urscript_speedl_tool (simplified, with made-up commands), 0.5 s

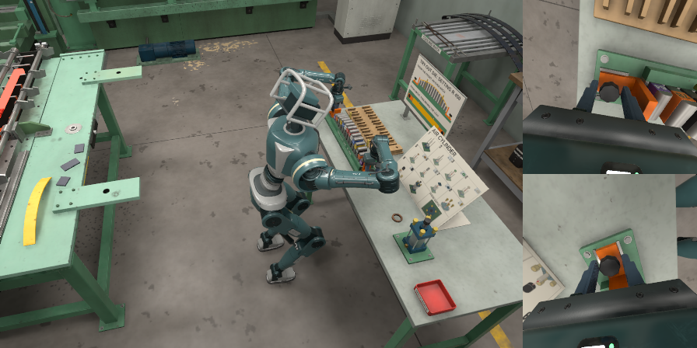R 550 1319 1238, 1 100 0, -100 1 -7, 42. L 434 1317 1769, -1 100 1, 19 1 -98, 42. Base. Camera 2229, -1 73 68, 100 1 0

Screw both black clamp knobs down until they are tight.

right: speedl(in_tool([0.000, 0.000, 0.000, 0.00, 0.00, -2.05]), a=5)
right: rq_move(158)
left: speedl(in_tool([0.001, 0.000, 0.000, 0.00, -0.01, -2.06]), a=5)
left: rq_move(158)
set_base([0.000, 0.000, 0.000])
